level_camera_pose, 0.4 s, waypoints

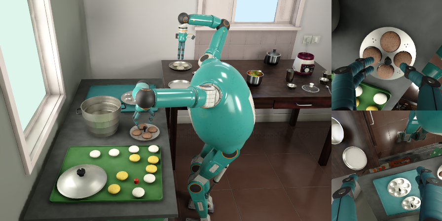R 122 715 1987, 0 100 0, -16 0 -99, 126, tips 0 -75 146, 12 74 147, -12 74 147. L -111 973 1512, 0 100 -1, 91 0 42, 57, tips 0 38 145, 12 -36 146, -12 -37 147. Base. Camera 1046, 1 51 86, 100 -2 0
R530679747500600500484500401126t500500500i500500500m500500500 L472743628500600499591500542057t500500500i500500500m500500500 B500500500

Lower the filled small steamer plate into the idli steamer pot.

L473747628500600499591500542037t500488500i500512500m500512500
